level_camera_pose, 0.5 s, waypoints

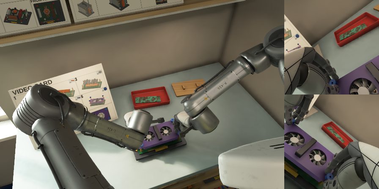R 145 829 565, -1 100 -1, -38 1 93, 11, tips 16 37 135, 26 64 135, 7 64 135, -11 43 72. L -53 830 580, -1 100 -1, 39 0 -92, 8, tips 17 -38 133, 26 -61 135, 6 -64 135, -11 -45 61. Base. Camera 1734, -2 72 70, 100 3 0
R536707391499600499462501593011t500500500i500500500m500500500r500500500 L487707395499600499539500408008t500500500i500500500m500500500r500500500 B500500500

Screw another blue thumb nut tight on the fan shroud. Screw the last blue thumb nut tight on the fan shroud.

R536707391500600500572500570000t500501500i499498500m501498499r501500500 L486707395500600500428500430000t500486495i499509497m500506497r500499499 B500500499
